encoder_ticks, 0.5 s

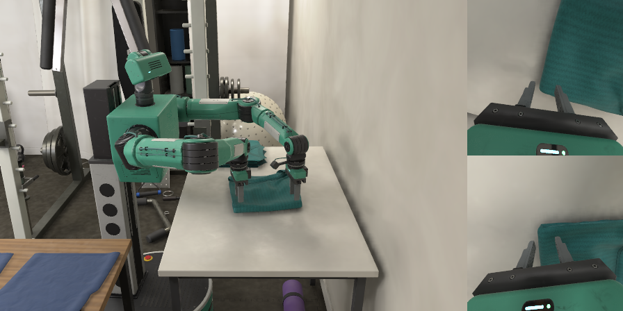R joints 110 43 -115 127 -85 72 64, 444 -165 872, 1 1 -100, -28 96 1, 42. L joints 94 -6 -100 57 99 -83 -102, 660 -132 868, 0 0 -100, -28 96 0, 41. Torso joints 535. Base. Camera 563 -1604 1657, -9 92 -39, 100 9 -2
3304,2538,736,3498,1077,2866,2778,42,3119,1976,905,2692,3177,1105,891,41,535,0,0,2048

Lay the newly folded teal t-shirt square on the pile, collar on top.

3293,2537,730,3494,1069,2860,2834,42,3108,1971,908,2681,3173,1101,826,41,535,0,0,2048
